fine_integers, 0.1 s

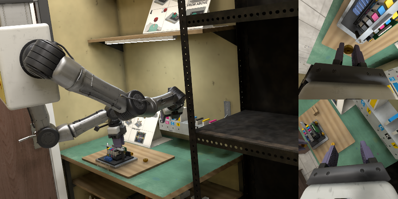R 660 87 246, 15 69 -71, 98 -21 0, 62. L 423 209 136, 8 3 -100, 75 66 9, 24. Base. Camera -185 -1355 678, 45 87 -20, 87 -47 -10
66026,8671,24602,-19727,-15923,-8132,6183,42299,20854,13582,12686,28027,997,2440,0,0,0

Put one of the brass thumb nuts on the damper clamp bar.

66020,8689,24594,-19725,-15922,-8129,6183,43805,22821,14286,6935,30422,338,1457,1,-11,-5
